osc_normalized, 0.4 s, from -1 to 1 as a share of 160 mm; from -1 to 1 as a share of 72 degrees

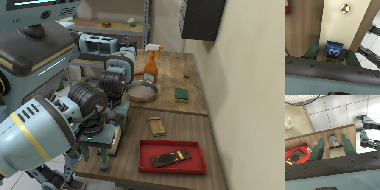R 460 -263 100, -1 0 -100, -100 -9 1, 44. L 443 -64 40, 0 -1 -100, -100 -9 0, 60. Base. Camera 655 -587 563, -16 82 -55, 97 22 4

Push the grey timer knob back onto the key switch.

[0.002, 0.013, -0.013, 0.000, 0.000, 0.000, 0.19, 0.001, -0.001, 0.027, 0.000, 0.000, 0.000, -0.35, 0.000, 0.000, 0.000]
